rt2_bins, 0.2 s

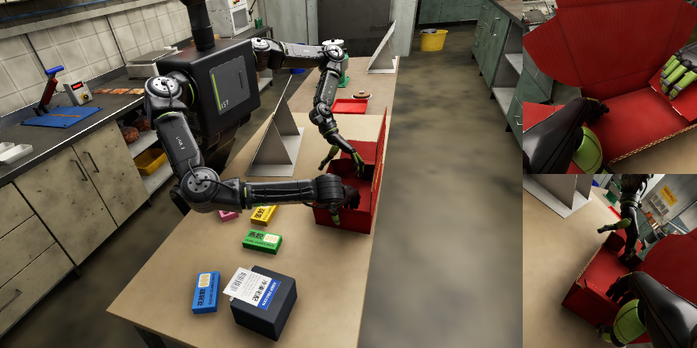R 502 -62 828, 6 12 -99, -20 97 10, 46, tips 15 18 124, 21 79 126, 4 79 126, -13 75 122, -28 72 109. L 418 129 831, 7 -50 -86, -98 -21 4, 96, tips 15 24 115, 21 -106 123, 5 -110 123, -7 -106 121, -31 -108 100. Base. Camera 782 -686 1455, -55 62 -56, 80 59 -14

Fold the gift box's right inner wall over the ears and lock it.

0 128 128 129 116 126 127 179 128 128 128 128 128 128 128 128 128 128 128 128 128 128 128 128 128 128 127 128 128 0 128 124 130 128 131 130 128 131 129 128 129 128 128 129 129 128 128 128
